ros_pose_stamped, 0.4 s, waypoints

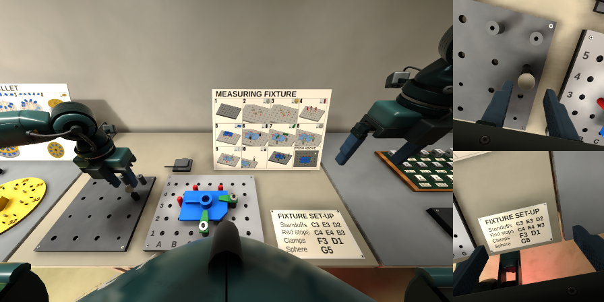R 332 -306 242, 0 0 -100, 0 -100 0, 110. L 364 295 105, -1 0 -100, 0 -100 0, 41. Base. Head 0 44. Camera 111 0 477, 72 0 -69, 0 -100 0
right_pose: {position: {x: 0.3321, y: -0.3062, z: 0.2421}, orientation: {x: 1.000, y: 0.000, z: 0.002, w: 0.002}}
right_gripper: {position: 0.1100}
left_pose: {position: {x: 0.3638, y: 0.2954, z: 0.1052}, orientation: {x: 1.000, y: -0.001, z: -0.003, w: 0.002}}
left_gripper: {position: 0.0406}
base: {forward: 0.0000, left: 0.0000, turn_left: 0.000}
head: {pan: 0.000, tilt: 0.767}

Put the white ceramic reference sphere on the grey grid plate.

right_pose: {position: {x: 0.3323, y: -0.3060, z: 0.2426}, orientation: {x: 1.000, y: 0.000, z: 0.002, w: 0.002}}
left_pose: {position: {x: 0.3653, y: 0.2984, z: 0.0667}, orientation: {x: 1.000, y: -0.002, z: -0.001, w: 0.000}}
base: {forward: -0.0002, left: 0.0000, turn_left: 0.000}
